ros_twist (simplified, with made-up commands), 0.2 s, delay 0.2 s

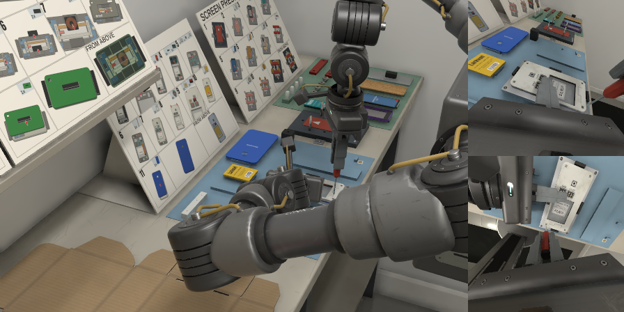R 361 -201 111, 0 0 -100, 53 -85 0, 14. L 440 -209 34, 19 -88 -42, -98 -21 0, 0. Base. Camera 17 1048 823, 36 -79 -49, -90 -43 4

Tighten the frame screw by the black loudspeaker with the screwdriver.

right_twist: {linear: {x: -0.004, y: -0.001, z: -0.029}, angular: {x: 0.01, y: 0.02, z: 0.42}}
right_gripper: {position: 0.000}
left_twist: {linear: {x: 0.000, y: 0.000, z: 0.000}, angular: {x: 0.00, y: 0.00, z: 0.00}}
left_gripper: {position: 0.000}
cmd_vel: {linear: {x: 0.000, y: 0.000}, angular: {z: 0.00}}
